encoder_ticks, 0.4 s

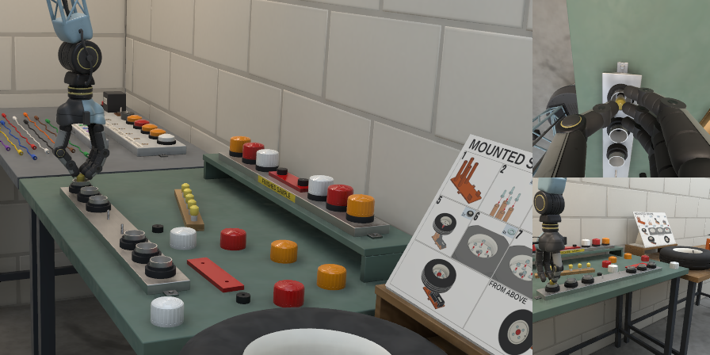R joints -46 77 -11 93 47 15 12, 562 375 929, 1 0 -100, 97 -25 1, 5, tips 0 -16 175, 30 13 178, 0 11 178, -30 13 178. Torso joints 935. Camera -478 -1518 1448, 64 73 -24, 76 -65 5
1524,2927,1919,3102,2580,2216,2188,5,0,-16,175,30,13,178,0,11,178,-30,13,178,935

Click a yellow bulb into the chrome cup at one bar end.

1526,2948,1921,3082,2580,2216,2191,6,0,-15,175,30,7,178,0,11,178,-30,8,178,934
